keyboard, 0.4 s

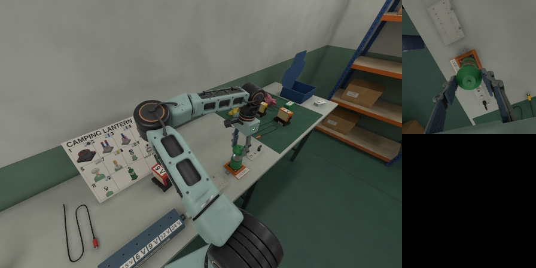R 183 539 508, 1 100 1, -50 -1 87, 58. Base. Camera 692, 0 66 75, 100 0 0

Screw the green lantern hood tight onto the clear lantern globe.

> q1 z12
